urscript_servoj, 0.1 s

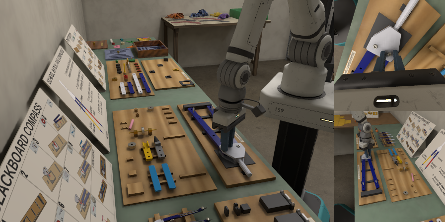R joints 17 31 127 0 22 80, 453 -122 43, 0 0 -100, 99 -12 0, 18. Torso joints 505. Base. Camera 1147 132 511, -74 -50 -44, -55 83 -1
servoj([0.2993, 0.5343, 2.2179, -0.0031, 0.3914, 1.3956])
rq_move(213)
set_torso([0.505])
set_base([0.000, 0.000, 0.0000])

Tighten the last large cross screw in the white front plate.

servoj([0.2992, 0.5300, 2.2178, -0.0029, 0.3956, 1.3957])
rq_move(199)
set_base([0.000, 0.000, -0.0002])
